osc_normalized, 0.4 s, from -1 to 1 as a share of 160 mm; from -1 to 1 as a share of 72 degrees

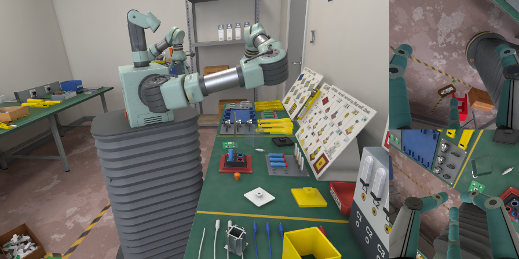R 483 -28 307, 9 44 -89, -55 -72 -42, 25, tips 0 -20 147, 18 10 146, -18 10 147. L 303 450 315, 0 0 -100, 50 -87 0, 142, tips 0 82 147, 71 -41 147, -71 -41 147. Base. Camera -86 -995 532, 27 89 -37, 94 -32 -8

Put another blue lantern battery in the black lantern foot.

[0.026, -0.485, -0.357, -0.305, -0.158, 0.164, 0.65, 0.000, 0.000, 0.000, 0.000, 0.000, 0.000, 0.000, 0.000, 0.000, 0.000, 0.000, 0.000, 0.000, 0.000, 0.000, -1.00, 0.000, 0.000, 0.000, 0.000, 0.000, 0.000, 0.000, 0.000, 0.000, 0.000, 0.000, 0.000]
